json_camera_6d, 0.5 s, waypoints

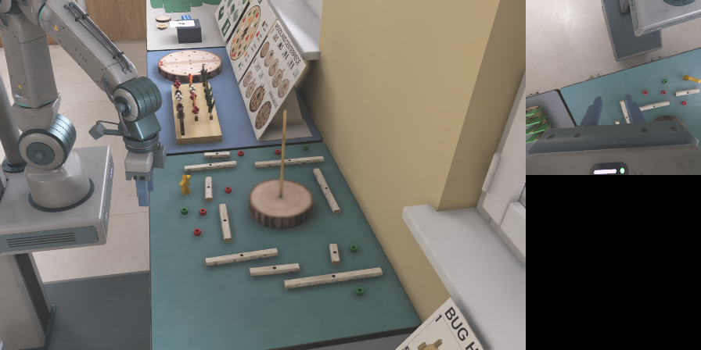R -248 38 1062, -7 81 59, 0 -59 81, 42. Camera 910, 2 -81 -59
{"arm": {"position": [-0.248, 0.038, 1.062], "rotation": [-0.998, -0.056, -0.037, 0.003, -0.589, 0.808], "gripper": 0.042}}

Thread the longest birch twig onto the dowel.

{"arm": {"position": [-0.167, 0.057, 1.087], "rotation": [-0.816, -0.486, 0.314, 0.550, -0.484, 0.681], "gripper": 0.042}}
